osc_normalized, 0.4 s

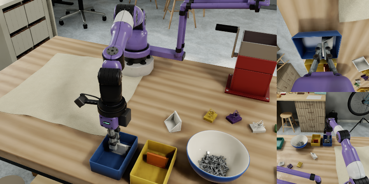R 445 123 42, 1 0 -100, -100 0 -1, 4. Camera 880 362 567, -75 -30 -59, -37 93 0

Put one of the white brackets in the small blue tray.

[0.000, 0.000, 0.000, 0.000, 0.000, 0.000, 0.37]
